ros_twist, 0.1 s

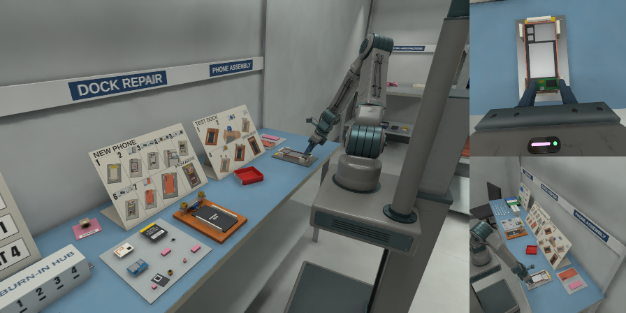R 320 -362 55, 42 -5 -91, -14 -99 -1, 45. Camera 47 947 614, 44 -80 -42, -88 -48 -1

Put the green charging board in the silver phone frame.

twist: {linear: {x: 0.003, y: -0.004, z: -0.020}, angular: {x: 0.00, y: 0.00, z: 0.00}}
gripper: {position: 0.035}
